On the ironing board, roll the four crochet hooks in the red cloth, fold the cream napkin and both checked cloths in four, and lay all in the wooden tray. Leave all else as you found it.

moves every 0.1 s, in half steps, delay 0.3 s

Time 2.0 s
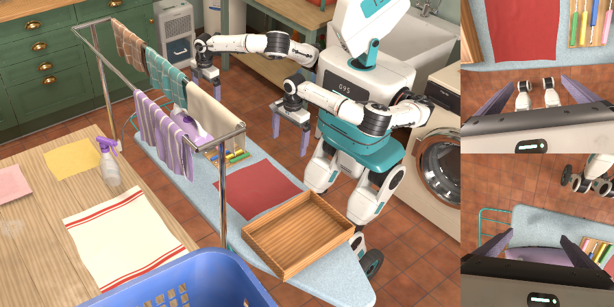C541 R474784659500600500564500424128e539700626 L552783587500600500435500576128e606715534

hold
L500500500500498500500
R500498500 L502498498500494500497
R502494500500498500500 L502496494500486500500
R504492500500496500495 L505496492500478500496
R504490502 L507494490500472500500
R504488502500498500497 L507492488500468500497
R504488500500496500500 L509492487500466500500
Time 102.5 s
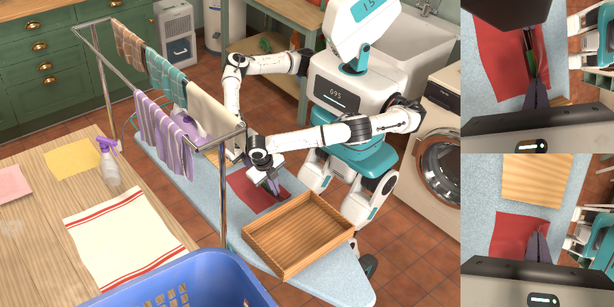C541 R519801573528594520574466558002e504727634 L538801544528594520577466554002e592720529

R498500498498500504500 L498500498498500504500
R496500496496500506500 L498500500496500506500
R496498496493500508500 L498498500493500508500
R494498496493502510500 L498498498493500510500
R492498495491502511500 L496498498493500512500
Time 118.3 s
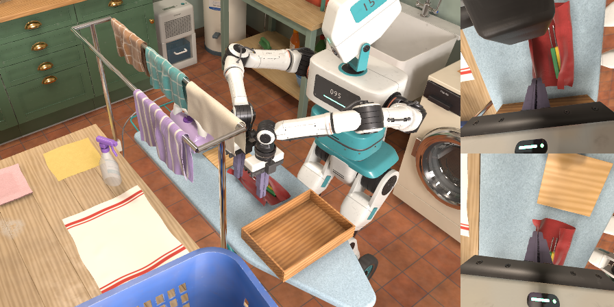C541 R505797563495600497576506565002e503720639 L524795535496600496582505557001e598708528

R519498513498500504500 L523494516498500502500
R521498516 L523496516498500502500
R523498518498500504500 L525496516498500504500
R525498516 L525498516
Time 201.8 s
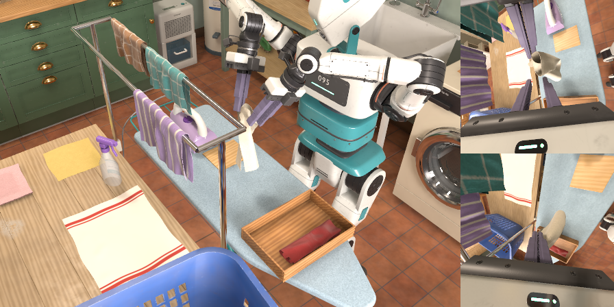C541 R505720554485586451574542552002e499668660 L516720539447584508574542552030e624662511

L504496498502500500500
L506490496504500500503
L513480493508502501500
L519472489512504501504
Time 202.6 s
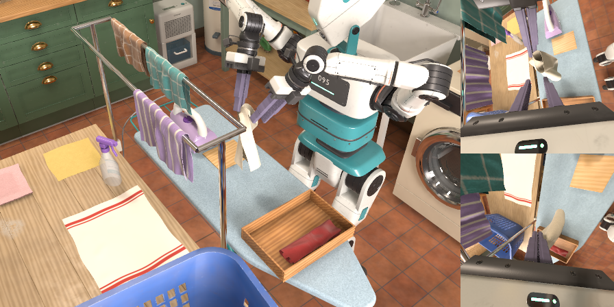C541 R505720554485586451574542552002e499668660 L520715537446583515575539554034e627665508

R498500500503492512500 L519498487510504501500
R498500500505490516500 L519502487508502501503
R500502498507488519500 L519504489508502501500
R500502498507488519500 L517504489508502501500
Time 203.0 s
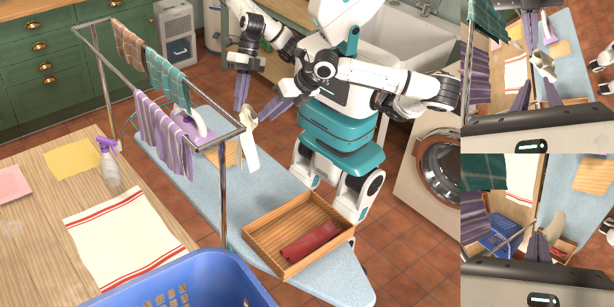C541 R504720554483586452570545555002e500668660 L524712534446581525576534555034e633670503

R500502498505488518500 L517506489506502500500
R498502498505488518500 L517508491506502500500
R498502498505488516500 L517508491508502501500
R500502496507488517500 L517508489508502501500
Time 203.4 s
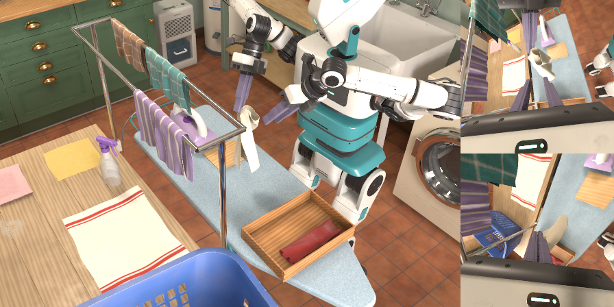C541 R504720554475585454558551563002e501666658 L528712531446578530577531556037e637674500

R500502496507488519500e515484489 L515508491508502501500
R500502496505488518500 L515508491506502500500
R500502496505488518500 L515510491506502500500
R500502496505488518500 L513512493508502501500
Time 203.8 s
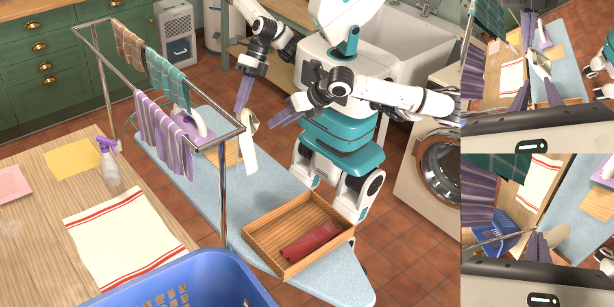C541 R504721553468583455545555570002e503664656 L532714529446576536578528556037e641678497

R500504496505490516500 L513510491508502501500
R500502494507490517500 L513510493506502500503
R500502496507488519500 L513510493506502500500
R502504496505488518500 L513510493508502501500
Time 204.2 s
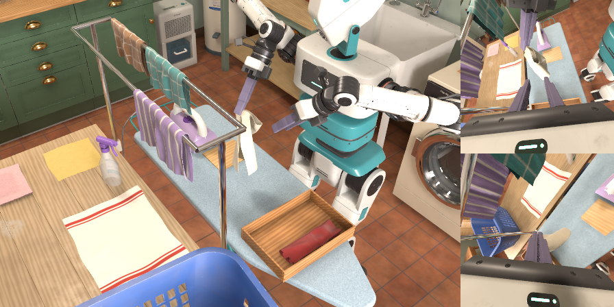C541 R504721552461580455530558576002e506661654 L535716527446574541578526557037e644682495

R500504496505488518500 L511508493508502501500
R500502496507488519500 L510508495508502501500
R500502496507488517500 L508508495506500500500
R500502496505488516500 L508510495506500500500
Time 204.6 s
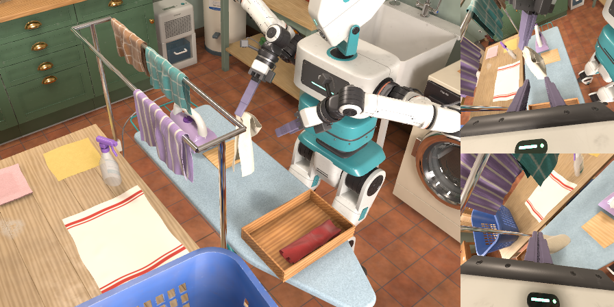C541 R504722551454576454515557580002e508660651 L538719526446571546579523557040e647686493

R498502496505488518500 L508510495
R500502496505488518500 L508508495504502500500
R500502496505488518500 L508508495504502500500
R500502496507488519500 L509508493504500500500
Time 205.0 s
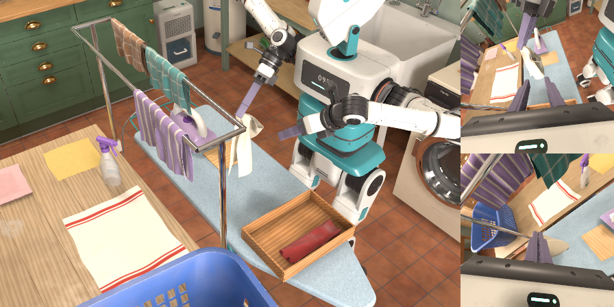C541 R504723550449572453502555583002e510658649 L540720525446569549579521558040e649690492

R500502496507488517500 L509510493504500500500
R500504496505488516500e514492495 L508510495
R498504496505488518500 L508508495504502502500
R498502496505488518500 L508508495
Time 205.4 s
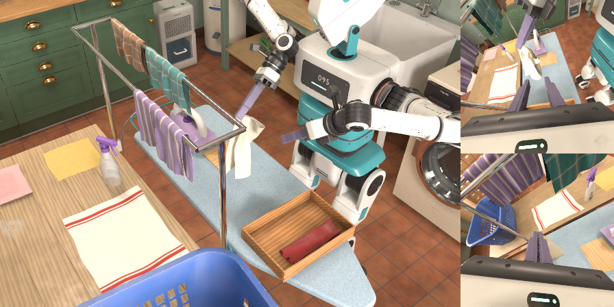C541 R504723549443566451484550585002e512657647 L542722523446567552579519558040e651692492

R500502494507488517500 L506508494504500500500
R500502494507488519500 L506510496504500500500
R498504496505488518500 L506510494504500500500
R500504496505488516500 L506508494504500500500
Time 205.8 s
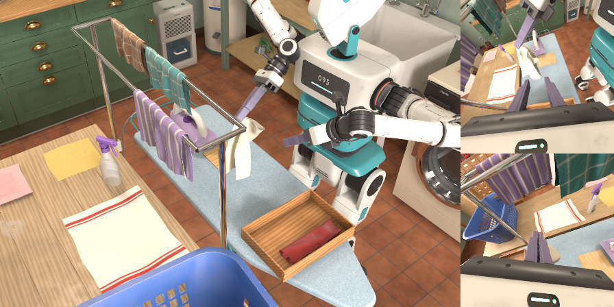C541 R504724548439560448470543585002e514656646 L544724522446565554580519557040e653695491

R500504494505490516500 L506508494
R498504494505490518500e497504486 L506508494504502500500
R498504494507488519500e483514487 L506510496
R498504496507488519500 L504510496504500502500
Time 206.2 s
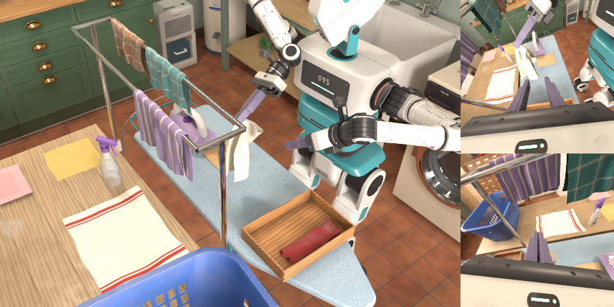C541 R504724547436554445457535583002e515655644 L545726521446563556580517558040e655697491

R500504496505488518500 L504510498504500502500
R500502494505488518500 L506508496504500500500
R500504494505488516500 L504508496504500500500
R498506494505488516500 L502510496504502500500
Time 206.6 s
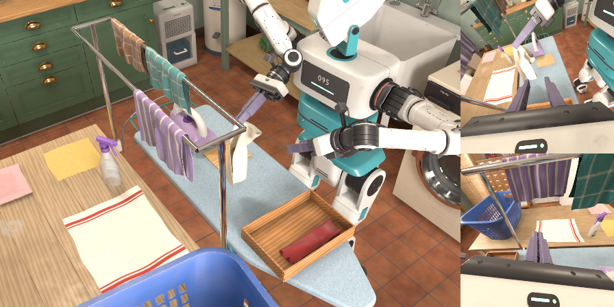C541 R504725546434547441445524580002e514656641 L546728520446561558580516558040e656699490

R498506494507488519500 L504510498504502500500
R500504494507488519500 L504510498
R502504496505490516500 L502508498502500502500
R500504498503492512500 L502506498504500502500
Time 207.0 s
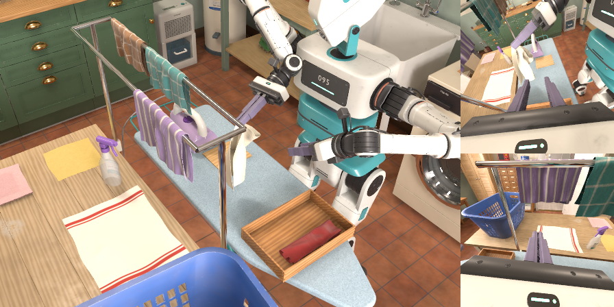C541 R504727545434540437436513575002e515656639 L547730519446559560580515558040e657701490

R500502496503494508500 L502504500
R500502498502496506500 L500504500
hold
hold
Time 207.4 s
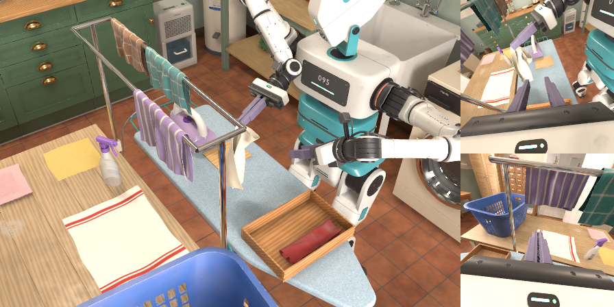C541 R504727544434535433429502571002e515656637 L548732519445557562580514558040e658703490

hold
hold
hold
hold
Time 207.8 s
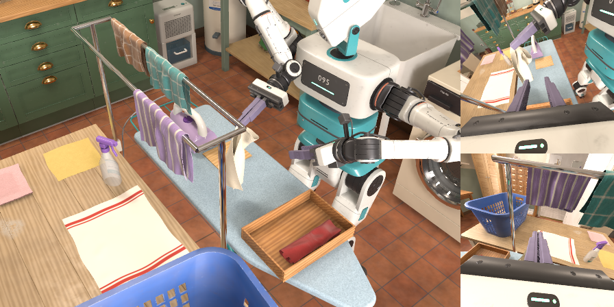C541 R504727543434534432428501570002e515657637 L548733519445556562580514558040e658703490

hold
hold
hold
hold
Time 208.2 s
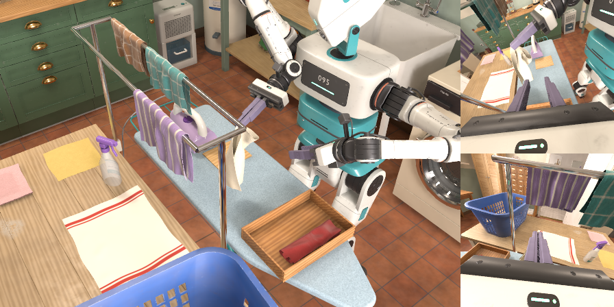C541 R504727543434534432428501570002e515657637 L548733519445557562580514558040e658703490

hold
hold
R500500500500502498500
R500500500500504496500
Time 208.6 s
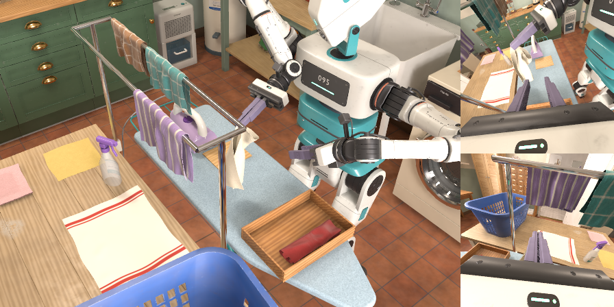C541 R504727543434534432429501570002e515657637 L548733519445557562580514558040e658703490

R500500502499508492500e508496499
R500500504497514488500
R500500506497518484500
R499500508497518482500
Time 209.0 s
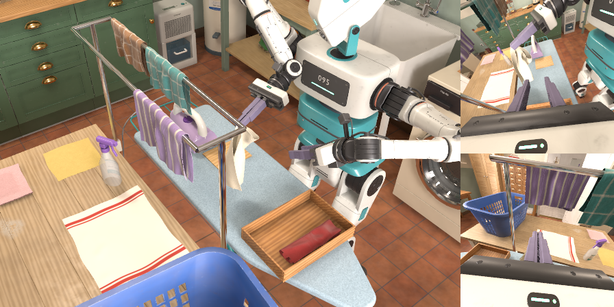C541 R504727544434535434430503572002e516656637 L548733519445557562580514558040e658703490

R499502508495518482500
R499502508495520482500
R500502506495520480500
R500500506495520480500
